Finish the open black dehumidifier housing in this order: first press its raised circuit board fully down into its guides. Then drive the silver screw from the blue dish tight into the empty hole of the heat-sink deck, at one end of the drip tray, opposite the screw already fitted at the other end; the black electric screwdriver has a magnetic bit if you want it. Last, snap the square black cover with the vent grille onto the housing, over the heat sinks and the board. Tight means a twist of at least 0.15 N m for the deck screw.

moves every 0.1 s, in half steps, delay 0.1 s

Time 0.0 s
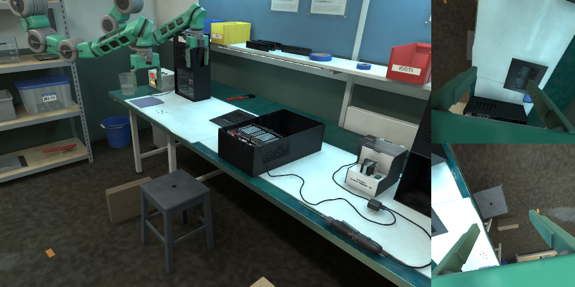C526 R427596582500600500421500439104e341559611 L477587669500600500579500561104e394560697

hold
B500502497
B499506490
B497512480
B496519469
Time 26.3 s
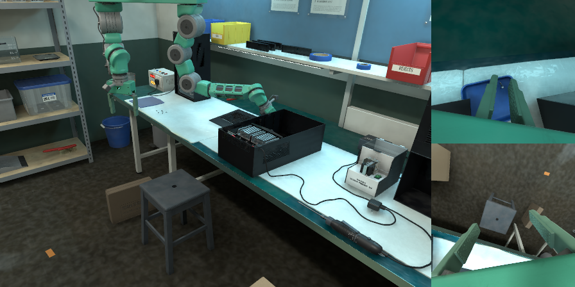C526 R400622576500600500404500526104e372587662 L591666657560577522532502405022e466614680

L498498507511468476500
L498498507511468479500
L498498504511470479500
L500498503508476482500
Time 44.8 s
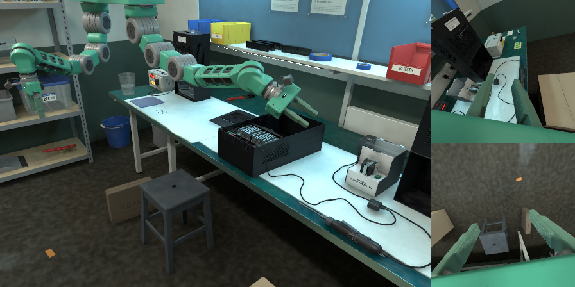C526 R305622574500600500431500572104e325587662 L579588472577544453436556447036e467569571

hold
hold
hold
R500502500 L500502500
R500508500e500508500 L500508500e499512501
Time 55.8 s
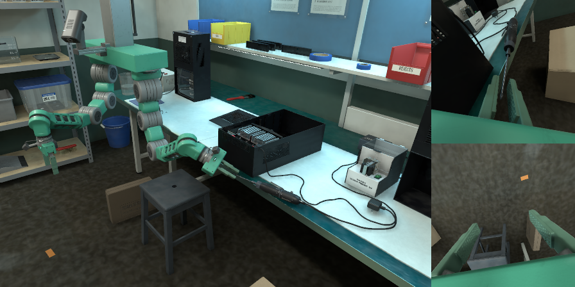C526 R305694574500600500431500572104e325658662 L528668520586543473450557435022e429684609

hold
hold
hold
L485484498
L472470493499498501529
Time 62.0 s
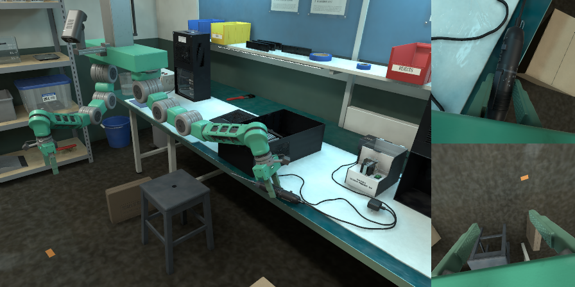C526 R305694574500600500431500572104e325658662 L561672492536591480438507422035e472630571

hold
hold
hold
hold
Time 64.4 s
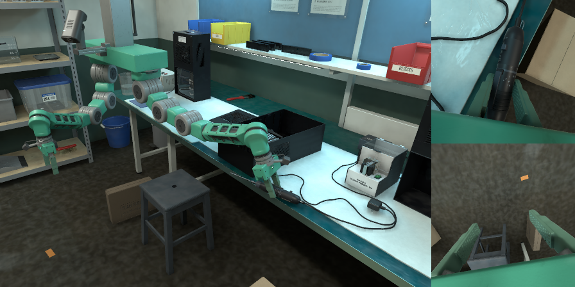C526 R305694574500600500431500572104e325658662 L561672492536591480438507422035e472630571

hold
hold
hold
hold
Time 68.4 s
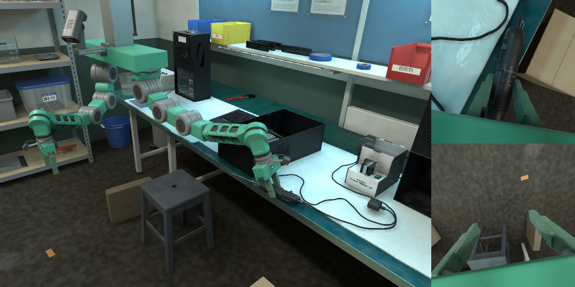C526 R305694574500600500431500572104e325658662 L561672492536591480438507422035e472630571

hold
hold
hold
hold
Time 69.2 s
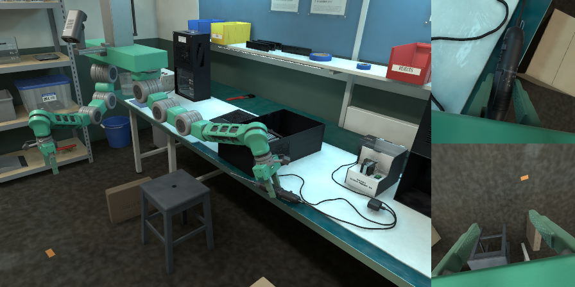C526 R305694574500600500431500572104e325658662 L561672492536591480438507422035e472630571

hold
hold
hold
hold
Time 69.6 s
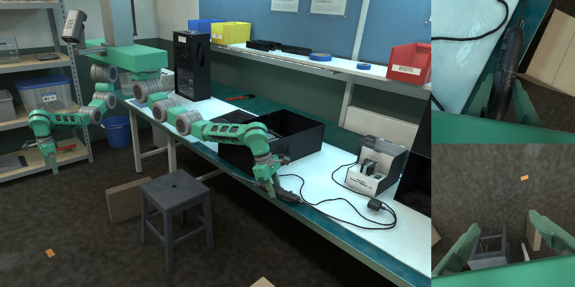C526 R305694574500600500431500572104e325658662 L561672492536591480438507422035e472630571

hold
hold
hold
hold
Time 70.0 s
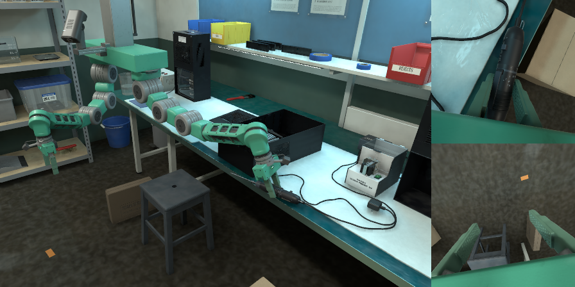C526 R305694574500600500431500572104e325658662 L561672492536591480438507422035e472630571

R500498500 L501496499
R500490500e500502500 L501488499e500484500
R501480499 L501476499e500474500
R501466499e500464500 L501460499e500462500
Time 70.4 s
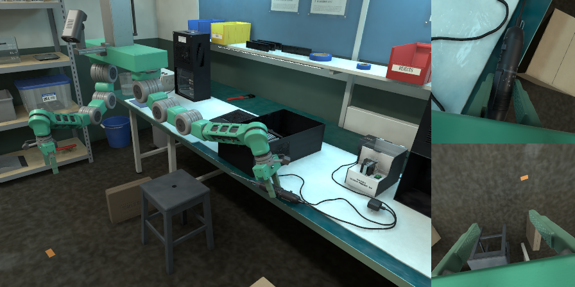C526 R305693574499600500431500572104e325658662 L561672492536591480438508422035e472629571

R503456497e501448501 L501450499e500456500
R501448499e500440503 L501440499e500446500
R501440499e500440500 L500434500e500442500
R500436500e499440499 L501428499e500440500
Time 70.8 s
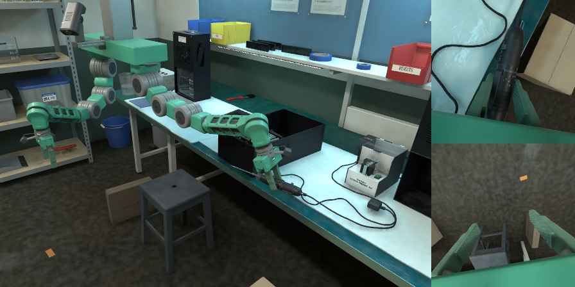C526 R305684574500600500431500572104e325650662 L561662492536591480438507422035e472621571

R501436499e499444499 L501432499e500444500
R501446499e500448500 L501442499e500448500
R501450499e500450500 L500448500e500452500
R500452500e500450500 L500448500e500452500
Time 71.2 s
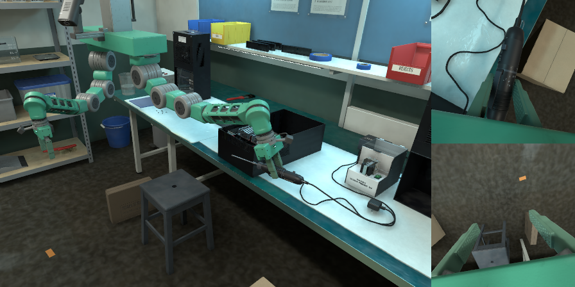C526 R305672574500600500431500572104e325639662 L561650492536591480438507422035e472610571

R501452499e500452500 L501448499e500452500
R501454499e500454500 L501450499e500454500
R501454499e500454500 L501450499e500454500
R500454500e500454500 L501450499e500454500
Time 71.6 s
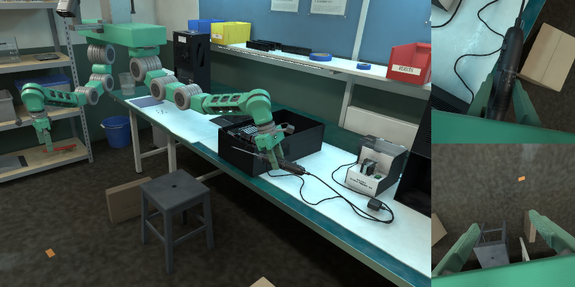C526 R305662574500600500431500572104e325629662 L561641492536591480438507422035e472600571

R500454500e500454500 L501450499e500454500
R501454499e500454500 L501450499e500456500
R501456499e500456500 L501452499e500456500
R501456499e500456500 L501452499e500456500
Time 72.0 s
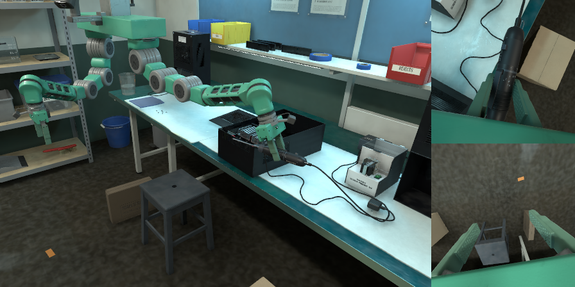C526 R305654574500600500431500572104e325620662 L561632492536591480438507422035e473591571

R501456499e500456500 L500452500e500456500
R501456499e500454500 L501450499e500456500
R501456499e500454500 L501452499e500456500
R501460499e500458500 L501458499e500460500
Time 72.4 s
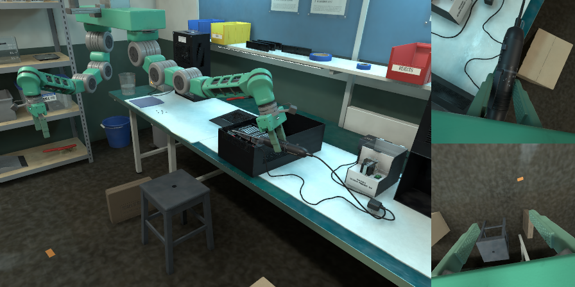C526 R305645574499600500431500572104e325611662 L561623492536591480438507422035e473582571

R501470499e500464503 L500466500e499466501
R500482500 L500480500
R500494500
hold
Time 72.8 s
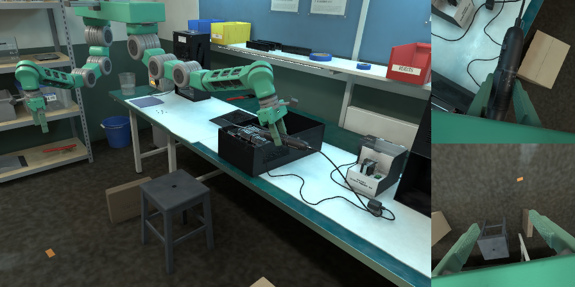C526 R305640574500600500431500572104e325604662 L561618492536591480438507422035e472576571

hold
hold
hold
hold
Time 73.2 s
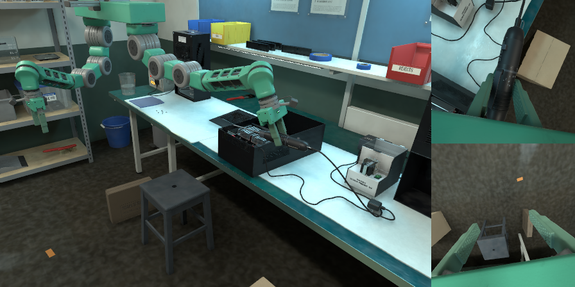C526 R305640574500600500431500572104e325605662 L561618492536591480438507422035e472576571

hold
hold
hold
hold
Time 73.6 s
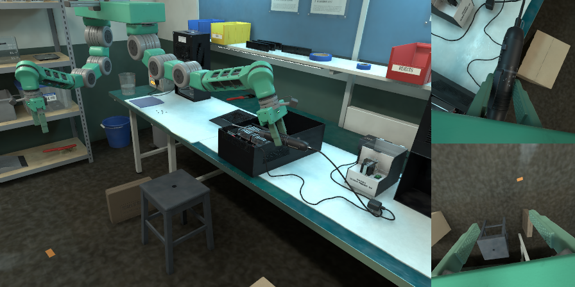C526 R305640574500600500431500572104e325605662 L561618492536591480438507422035e472576571

hold
hold
hold
hold
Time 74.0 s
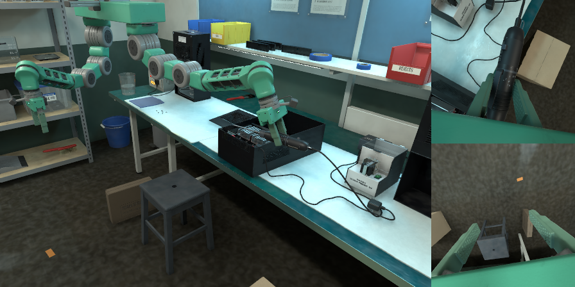C526 R305640574500600500431500572104e325605662 L561618492536591480438507422035e472576571

hold
hold
L496482493499492493500
L492468486499484487500
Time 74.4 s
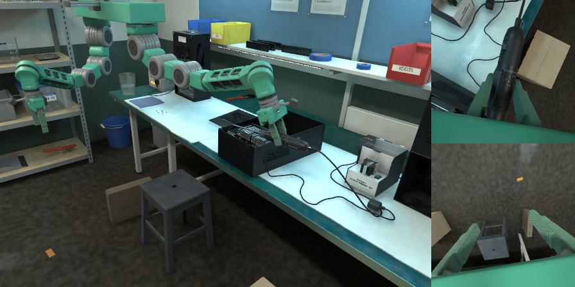C526 R305640574500600500431500572104e325605662 L561618492536591480438508422035e472576571

L487454477501478480500
L485450475501476477500
L487446477500474473500
L489444480498474472500
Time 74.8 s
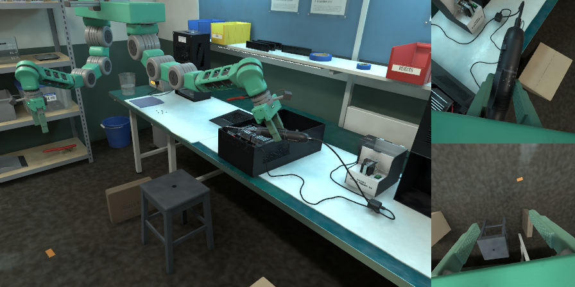C526 R305640574499600500431500572104e325605662 L559610489550586487452515413036e468577568

L492444480498476472500
L495444480498476472500
L496442481496476469500
L499440484494478467500
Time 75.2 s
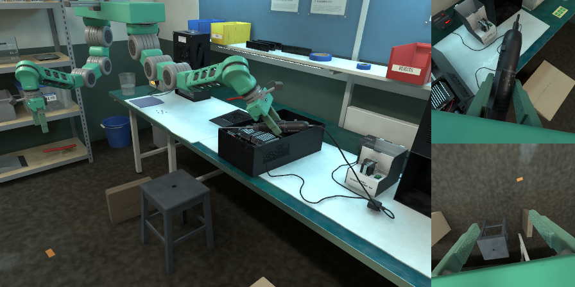C526 R305640574499600500431500572104e325605662 L557601485566575496471521407036e463576563

L499446490496480469500
L503442494496480466500
L507440496496482466500
L510444502496482466500
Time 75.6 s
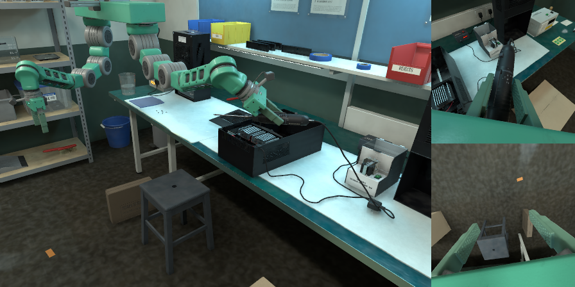C526 R305640574499600500431500572104e325605662 L557592484578562503486522403036e459574560

L512442508494484464500
L515442513493484463500
L516444520493486463500
L519442526494488462500
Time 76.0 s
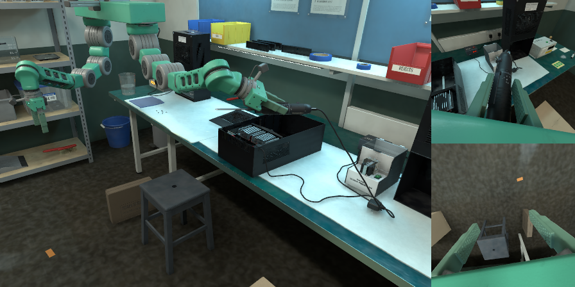C526 R305640574500600500431500572104e325605662 L560581486590542511503519402037e457575558

L524438535493488460500
L527438543495490459500
L530436554493492457500
L532438563495492456500
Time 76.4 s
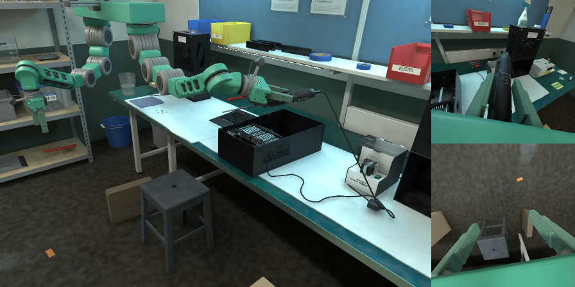C526 R305640574500600500431500572104e325604662 L564573492596522515512513402037e456581560

L535440576495490453500
L535446585496488455500
L539454595497486456500
L540478599500486465500
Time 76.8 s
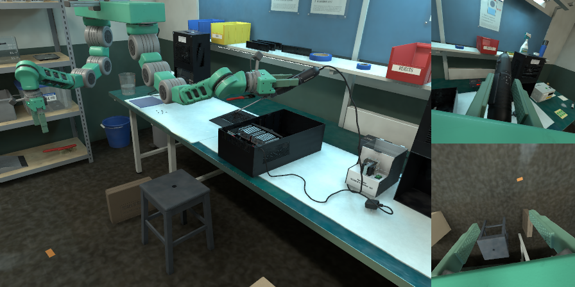C526 R305640574500600500431500572104e325604662 L571562507598496520520504402036e457592567

L541486606501484469500
L540492608504484472500
L537502605504482475500
L534510605504482477500
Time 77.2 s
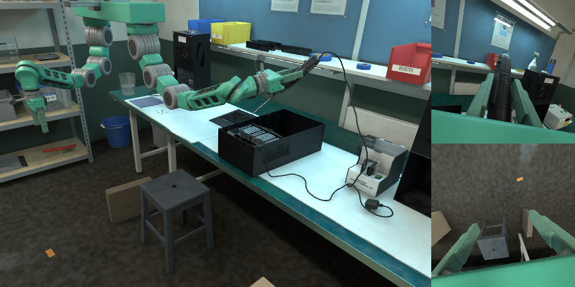C526 R305640574500600500431500572104e325604662 L578560527593477529530500405036e460601575

L531520602505482482500
L529528599506484483500
L526542593506484486500
L524550582508486488500
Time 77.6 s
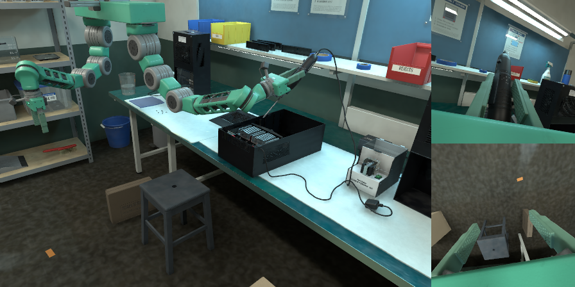C526 R305640574500600500431500572104e325604662 L584565546585465539541499409036e462607584

L518552557505490490500
L510544534503494494500
L504526513
hold
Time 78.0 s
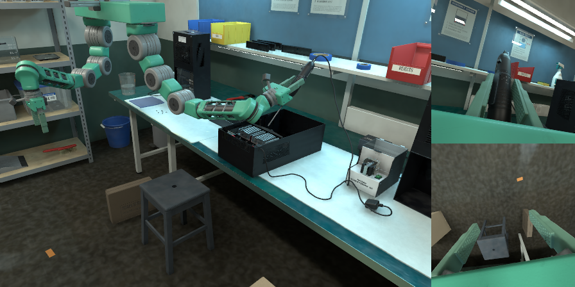C526 R305640574500600500431500572104e325604662 L587575557581459542546500411036e463612589

hold
hold
hold
L501498499501500499500
L501496499
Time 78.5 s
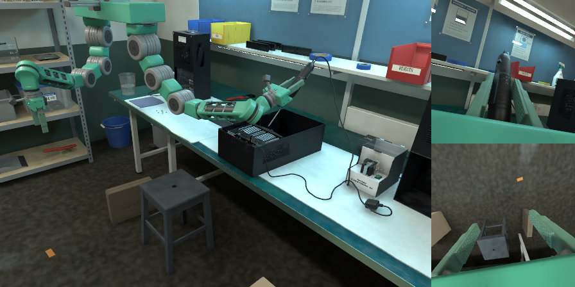C526 R305640574500600500431500572104e325605662 L587575557581460543546499411036e463612589

hold
hold
L498500489498504504500
L493504474495510510500
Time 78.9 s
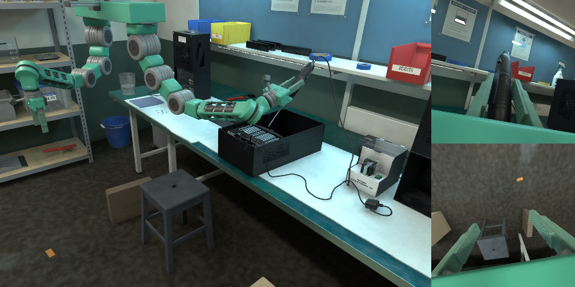C526 R305640574500600500431500572104e325604662 L587575557581459542546500411036e463612589

L487506463492516515500
L486506458492518518500
L488508457494518520500
L489508459495516518500
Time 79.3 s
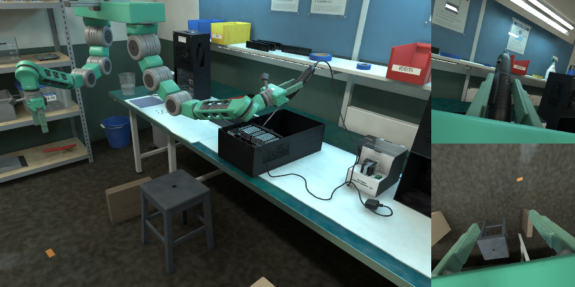C526 R305640574499600500431500572104e325604662 L585577551588469536538500408036e460614589

L488508457495518518500
L488510457495518521500
L486510458495518521500
L486510458496518520500
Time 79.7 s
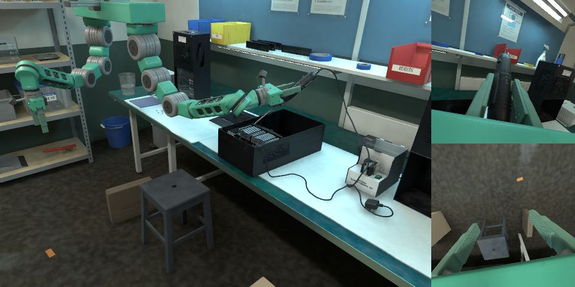C526 R305640574499600500431500572104e325604662 L582579543595483526527501404036e456615589

L488510457496518520500
L488512457498518521500
L489510459499518520500
L487510460501518521500
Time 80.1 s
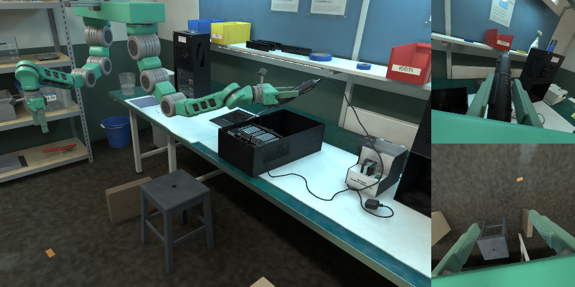C526 R305640574499600500431500572104e325604662 L580582534599498515515502401036e455615589

L487512460501518521500
L486512458501518521500
L489512459501518521500
L489512459501518521500
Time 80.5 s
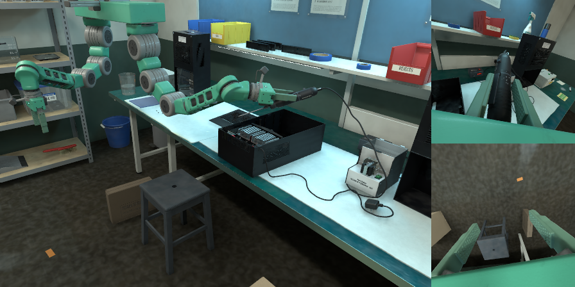C526 R305640574500600500431500572104e325604662 L577584528599511504504503400036e454614588

L487510460502518520500
L487512460502516520500
L487514463505516520500
L487512463505518520500
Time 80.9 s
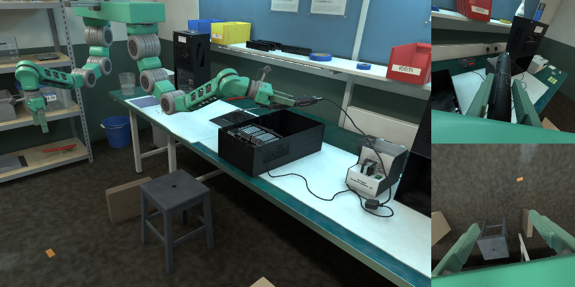C526 R305640574500600500431500572104e325604662 L575587520596525492491504400036e455611586

L487512463505518520500
L489512461505518520500
L489514464506518521500
L489512464508518520500
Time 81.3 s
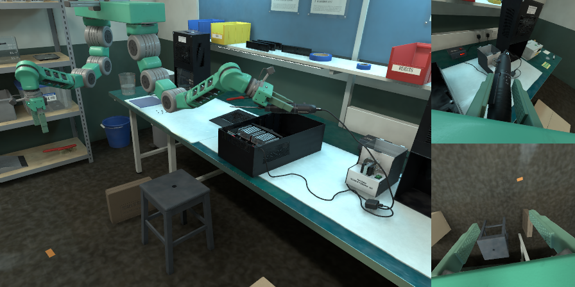C526 R305640574500600500431500572104e325605662 L572591511589541482478505403036e457608584

L489512464508518520500
L489514464508518520500
L487514466508518520500
L487514466509518519500
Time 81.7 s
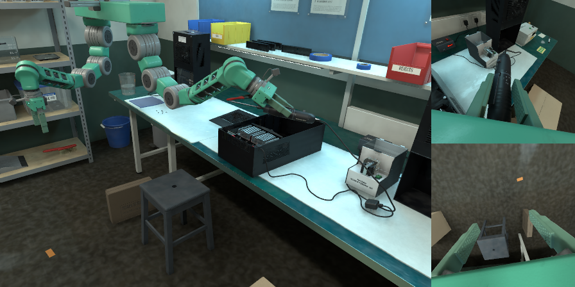C526 R305640574500600500431500572104e325605662 L569594505580554474465506406036e460602582

L489514467511518517500
L489512467511516517500
L488512470511516517500
L488512470511518517500
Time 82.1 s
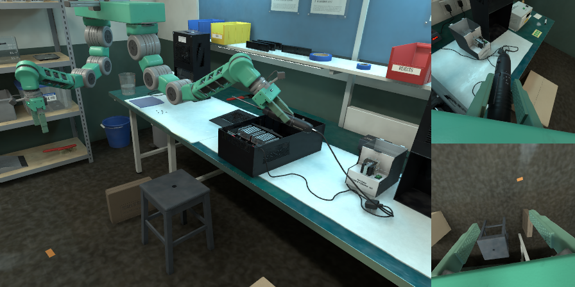C526 R305640574500600500431500572104e325605662 L567598498569566469453507412036e464596579

L490514471511518517500
L491512473512516516500
L492508477509514513500
L494504481508510509500
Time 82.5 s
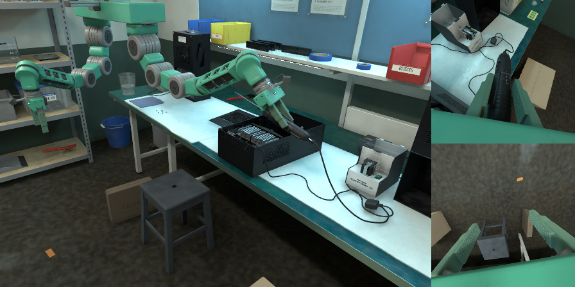C526 R305640574500600500431500572104e325605662 L565601493556576467443507418036e467588576

L496504490504506504500
hold
L500498500
L501494501500500500500
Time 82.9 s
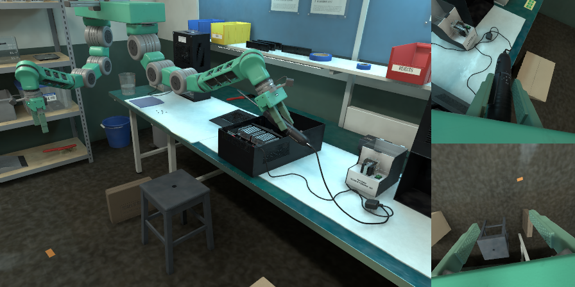C526 R305640574500600500431500572104e325605662 L564602490551579467438508422036e469584574

hold
hold
hold
hold
